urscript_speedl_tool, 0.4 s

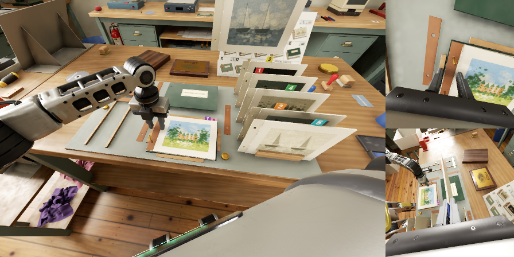R 214 59 488, -70 71 9, 13 0 99, 3. L -133 394 322, 0 100 -1, 99 0 -14, 33. Base. Head -20 52. Camera 434, 0 79 62, 100 0 0

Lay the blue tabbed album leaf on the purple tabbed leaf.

speedl(in_tool([0.003, -0.012, 0.022, 0.08, 0.02, 0.13]), a=5) # right
rq_move(255) # right
speedl(in_tool([-0.001, 0.017, -0.132, -0.13, 0.15, -0.08]), a=5) # left
rq_move(179) # left
set_base([0.000, 0.000, 0.000])
set_head([0.00, 0.00])
